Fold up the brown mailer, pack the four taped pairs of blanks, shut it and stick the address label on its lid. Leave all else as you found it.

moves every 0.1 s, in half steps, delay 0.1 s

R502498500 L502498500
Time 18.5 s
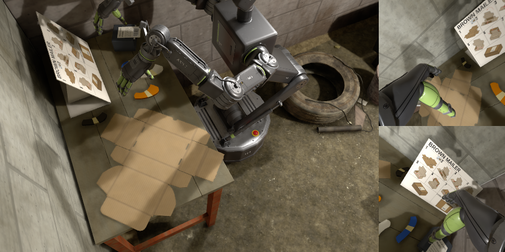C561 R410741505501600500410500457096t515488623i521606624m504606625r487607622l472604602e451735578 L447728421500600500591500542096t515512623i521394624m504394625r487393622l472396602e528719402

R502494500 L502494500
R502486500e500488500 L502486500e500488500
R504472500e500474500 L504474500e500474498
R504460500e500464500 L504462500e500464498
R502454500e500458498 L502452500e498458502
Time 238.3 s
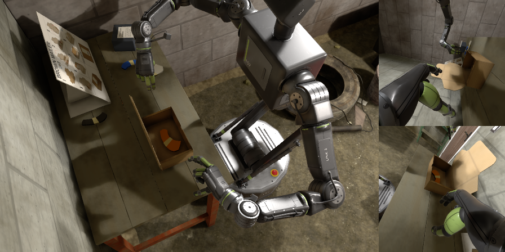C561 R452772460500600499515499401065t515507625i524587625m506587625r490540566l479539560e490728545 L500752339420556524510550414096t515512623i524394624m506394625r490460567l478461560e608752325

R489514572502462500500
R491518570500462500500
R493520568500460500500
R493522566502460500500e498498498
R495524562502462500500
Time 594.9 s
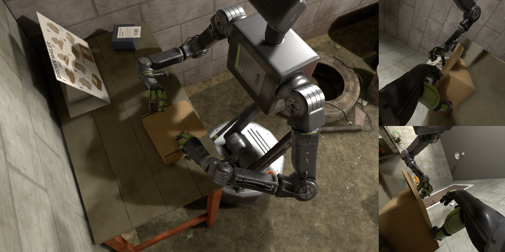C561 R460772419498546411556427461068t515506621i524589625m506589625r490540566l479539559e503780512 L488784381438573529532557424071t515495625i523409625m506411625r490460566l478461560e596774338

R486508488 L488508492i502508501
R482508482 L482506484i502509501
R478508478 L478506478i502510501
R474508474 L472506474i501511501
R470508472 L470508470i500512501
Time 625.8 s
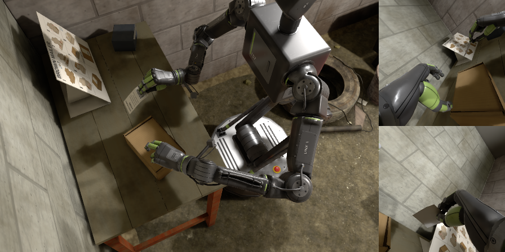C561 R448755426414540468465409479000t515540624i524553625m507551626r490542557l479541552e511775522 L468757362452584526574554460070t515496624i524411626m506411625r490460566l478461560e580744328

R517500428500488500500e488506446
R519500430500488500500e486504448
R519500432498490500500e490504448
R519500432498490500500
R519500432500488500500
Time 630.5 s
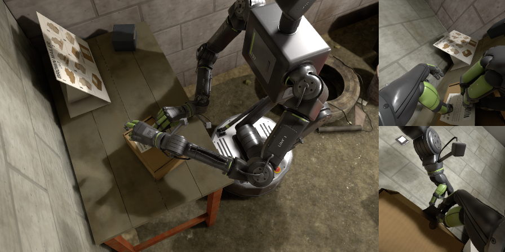C561 R462776394423543453468410470000t516540624i524553625m506551625r490542557l479541552e515781501 L445769391452584525574554460074t514500624i524411626m506411625r490460566l478461560e557753343

R492500494t500504499i499499500m500497499 L504528504t501497500
R496494496t500501500i500499500m500499500 L502530502
R500488498t501499500i500502500m500502500 L502532504
R500488498t501499499i501505500m500505500 L500534504t502504500
R500490498t502495499i500511501m500512500r500499502l500499501 L498532506t502508500
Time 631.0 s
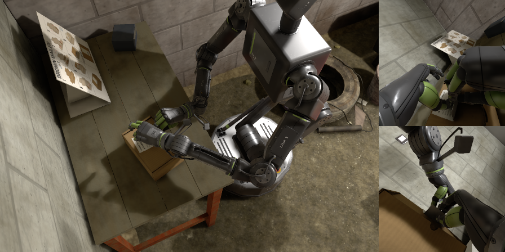C561 R460775393423543453468410470004t514533626i524553625m506551625r490542557l479541552e514780500 L447773391452584525574555460063t514488624i524411626m506411625r490460566l478461560e557754343

R500490500t502491498i500513500m500515500r500499504l500499504 L500530506t501511500
R502490502t503492498l500499503 Lt501515501
R506492504t503495498 Lt500518500
R510494508r500500502l501498503 L500526504t500520500
R514492512r500500502 Lt500523499
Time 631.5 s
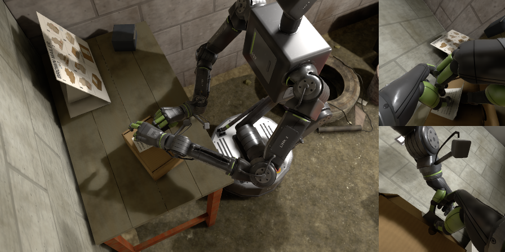C561 R461774393423543453468410470033t515519624i524567625m506567625r490541561l478540555e514780500 L447773391452584525574555460059t516485624i524411626m506411625r490460566l478461560e557754344

R518492516t502505499r500500502l501499503 Lt498524499
R522494518t501507499r500500502 Lt494525498
R522496518t500509499r500500502 Lt491525497
R520494518t499510499r500500502l500501501 Lt488525496
R518494516t498511499 L500534496498500500500t487525496
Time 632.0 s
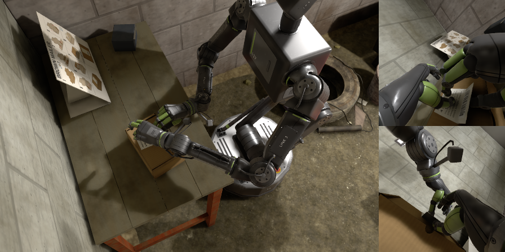C561 R464773396423543453468410471033t518519624i524567625m506567625r490541565l479538559e516781504 L447772392452584526574555461066t525491625i524411626m506411625r490460566l478461560e557754344

R518494514t497511498 Lt485524496
R514494510t497511498 Lt484522496
R512494510t496511497 Lt482521495
R512494508t496510498 Lt481520495
Lt480518495
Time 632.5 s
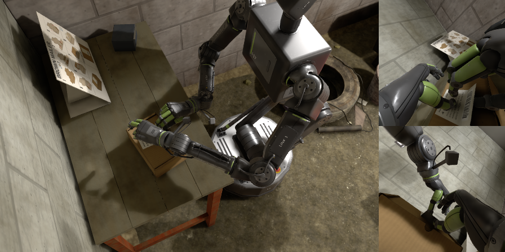C561 R467774398423543453468410471029t518523625i524567625m506567625r490541566l479539559e517782506 L446772393452584527575555462069t525495624i524411626m506411625r490460566l478461560e557754344

Rt495509498 Lt478516495
Rt496508497 Lt477514496
Rt496507498 Lt478512496
R502502506t500499500 Lt485512496
R504502506t502495502e496498508 L500534496t493513497
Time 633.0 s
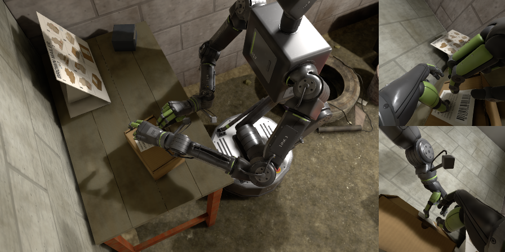C561 R468772399423543453468410471020t513532623i524567625m506567625r490541566l479539559e517782507 L447773392452584526574554461064t505490622i524411626m506411625r490460566l478461560e557754344

R504502506
R502500504 Lt499515499
Lt502517500
Lt503517501
Lt506517501
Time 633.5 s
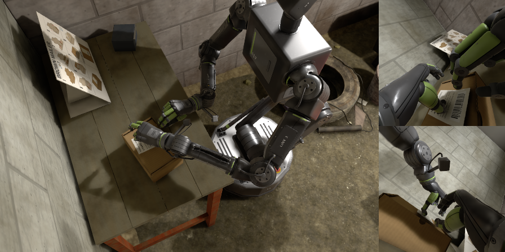C561 R469773400423543453468410470025t515527624i524567625m506567625r490541566l479539559e517782508 L446774392451584525574555460062t503487619i524411626m506411625r490460566l478461560e557755344

Lt508518501
Lt510518501
Lt512519501
Lt513519501
R498500500 L504528506t515519501
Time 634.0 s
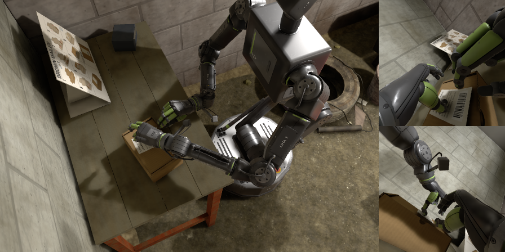C561 R469773400423543453468410470025t515527624i524567625m506567625r490541566l479539559e517782508 L446774391451584525573555460062t507488620i524411626m506411625r490460566l478461560e557754344

Lt516519500
R498500500 Lt515519500
Lt512519499
hold
hold
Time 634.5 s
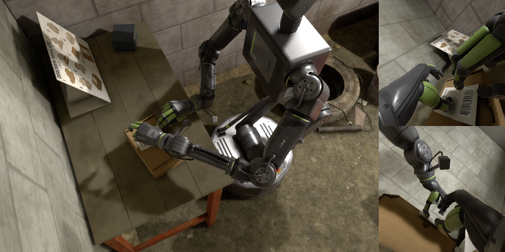C561 R469773400423543453468410470025t515527624i524567625m506567625r490541566l479539559e517782507 L446774391451584525574555460063t522489621i524411626m506411625r490460566l478461560e557754344

hold
R496492500504488492500 Lt504518500
R492486500506476484500 Lt502518500
R488484500508472482500 Lt501518500
R486488498508472482500 L504524506t500518500
